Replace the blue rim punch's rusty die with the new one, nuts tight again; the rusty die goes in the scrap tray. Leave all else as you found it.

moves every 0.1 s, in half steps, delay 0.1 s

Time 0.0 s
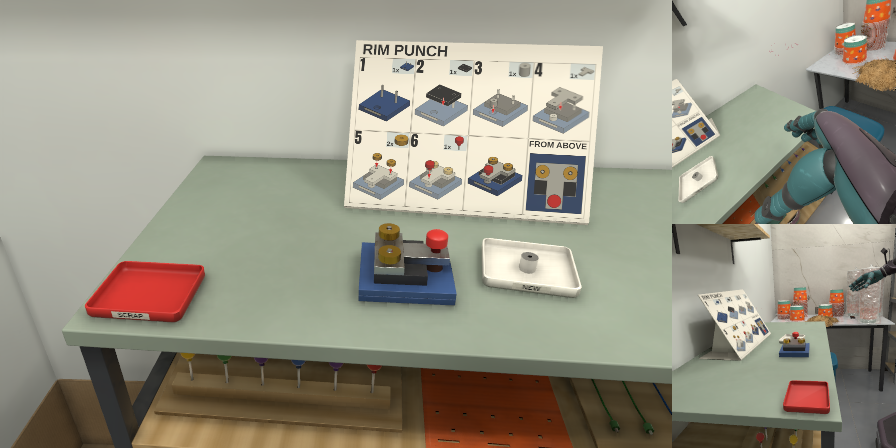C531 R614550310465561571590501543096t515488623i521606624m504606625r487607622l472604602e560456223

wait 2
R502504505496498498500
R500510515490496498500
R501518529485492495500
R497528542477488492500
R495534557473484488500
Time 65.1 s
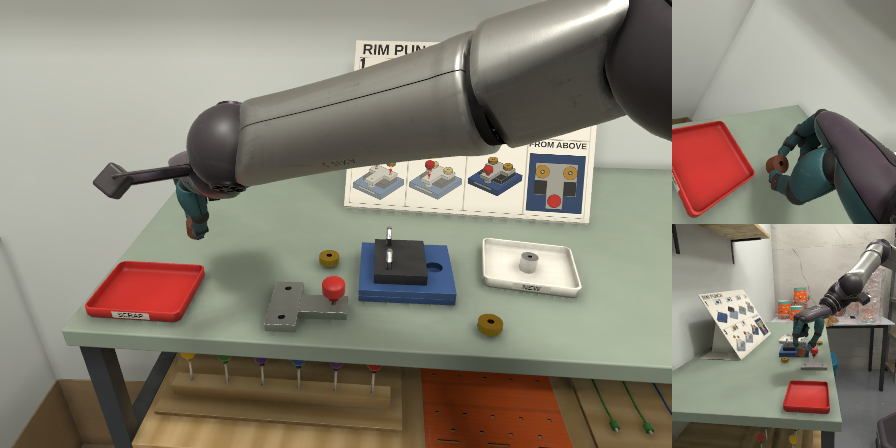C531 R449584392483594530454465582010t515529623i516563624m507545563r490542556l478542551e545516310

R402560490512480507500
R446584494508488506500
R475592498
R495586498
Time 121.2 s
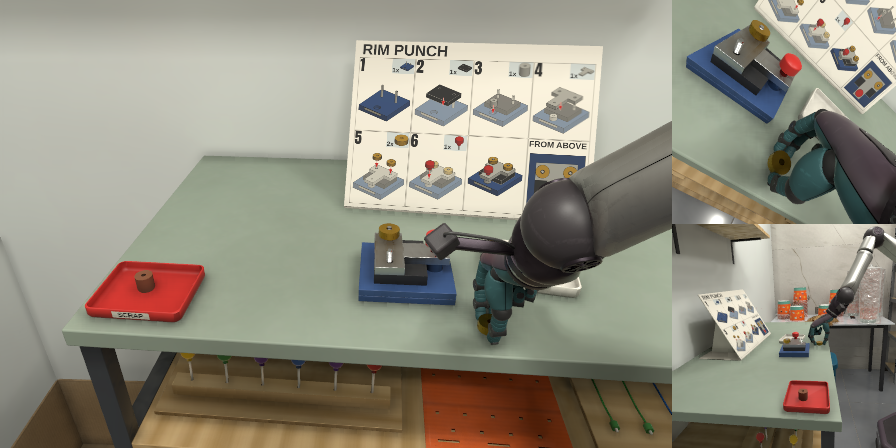C531 R550609370500600500508500600025t515526625i523566625m507566626r490540566l479540559e593492300

R502484496t501518495i499493498m499494497
R501468498t501516495r500500497l501500497
R501456498t501515496i499491498m500492497r500500497
R501454498r500500497l501501498
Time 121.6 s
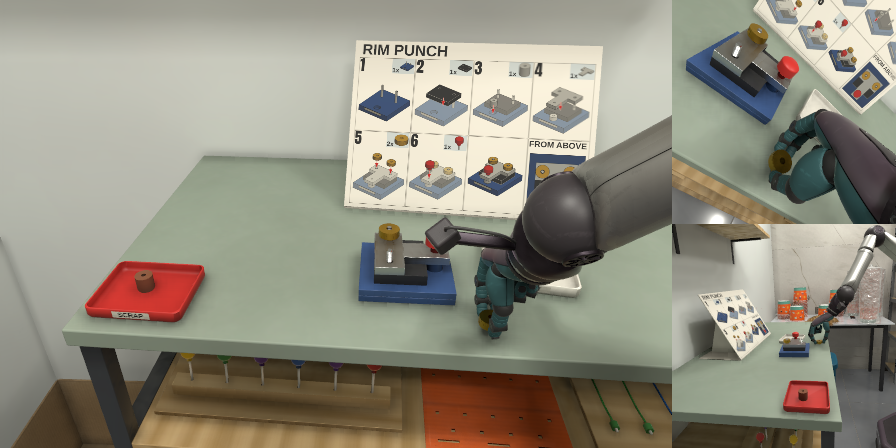C531 R550605370500600500508500600022t515529624i523566625m506566625r490540562l479540556e593490298

R501466498r500500497l500500498
Rr500500497l500500498
hold
Rr500501497l500501498
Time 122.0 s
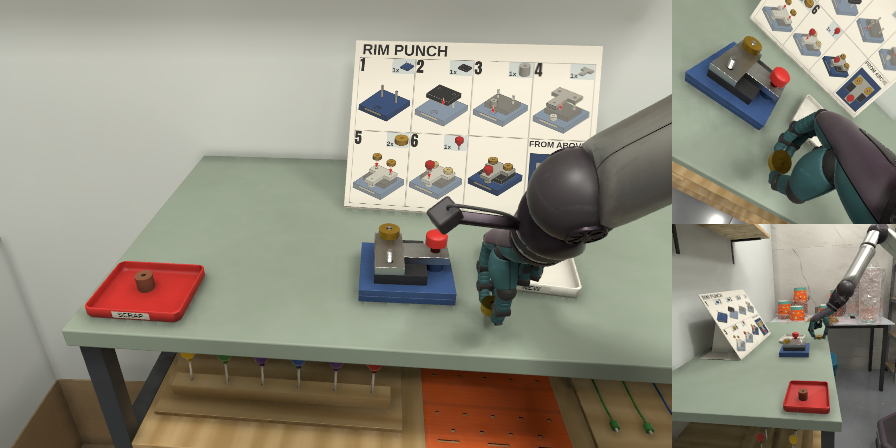C531 R550601370500600500508500600022t515528624i524566626m507566625r490540559l479540554e593487296

hold
hold
R502470496r499501499l500501498
R498442499
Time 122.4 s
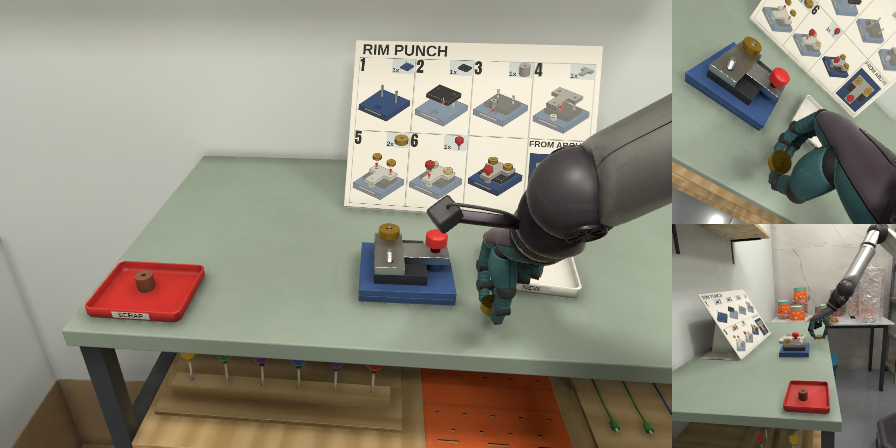C531 R550601370500600500508500600022t515528624i524566626m507566625r490541557l478541552e593487295

R482424512e500472476
R459428528r500502499
R427452551
R400478569
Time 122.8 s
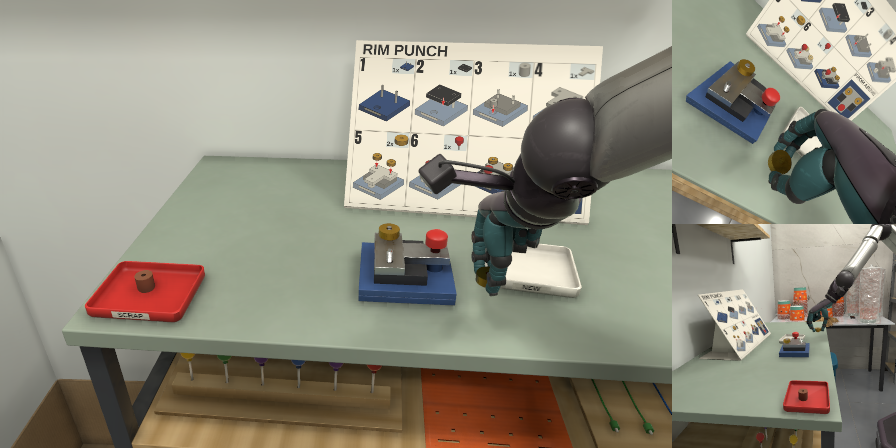C531 R545590374500600500508500600022t515528624i524566626m507566625r490543556l478542551e591484293

R382496579
R382502579
R397502566
R418500551
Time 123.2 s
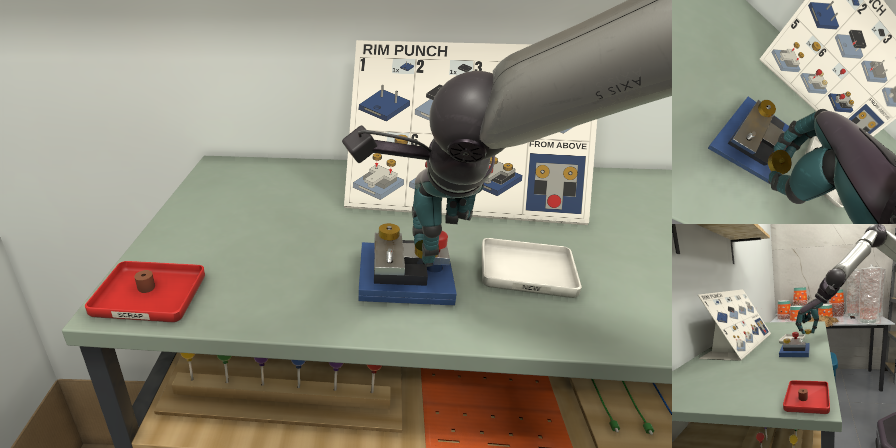C531 R526590387500600499508501600022t515528624i524566626m507565625r490543556l478542551e581494304

R451500531
R476498516
hold
hold
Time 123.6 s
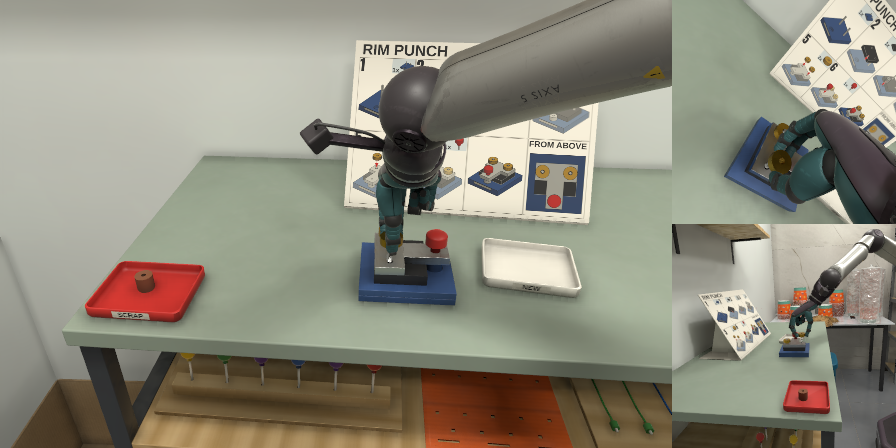C531 R520590391500600499508501600022t515528624i524566626m507565625r490543556l478542551e577498307

hold
R501508498502500501500
R501520498
R501528498502500501500
R501528498
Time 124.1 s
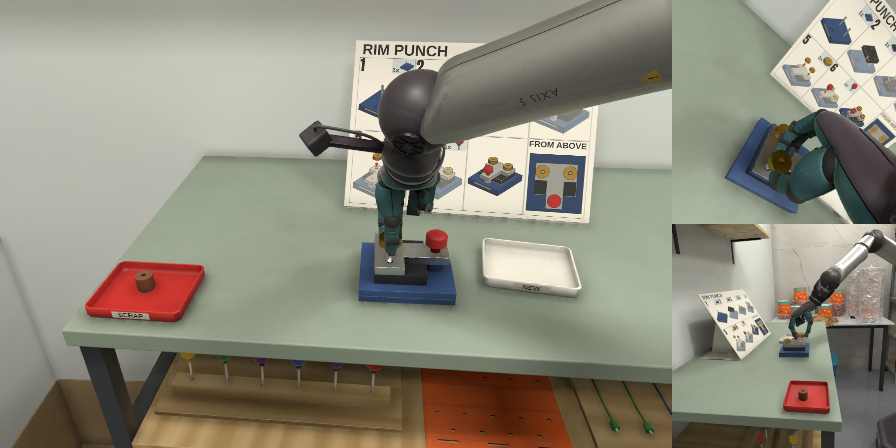C531 R520592391500600500508500600022t515528624i524566626m507565625r490543556l478542551e576499307

R501520498
hold
hold
hold
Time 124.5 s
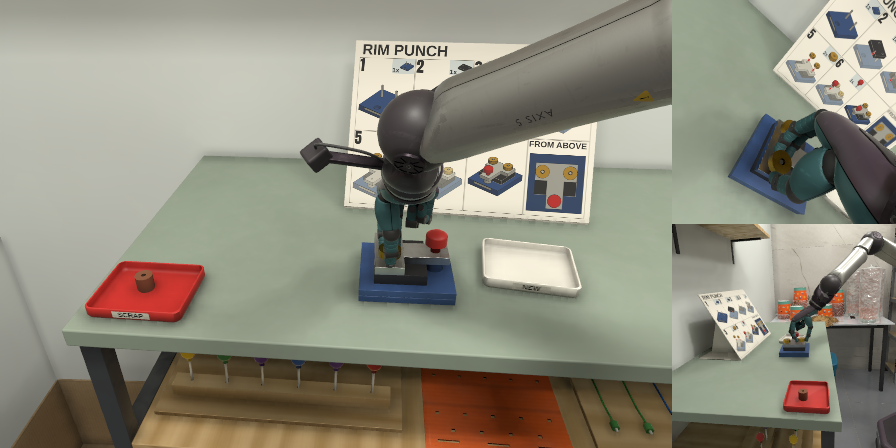C531 R520595391500600500508500600022t515528624i524565625m507565625r490543556l478542551e576501308

Rt501508498i500496499m500496499
Rt500499500i500499500m500499500
Rt500498500i500502500m500502500
Rt500496500i500505500m500504500
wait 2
Rr500498504l500499504
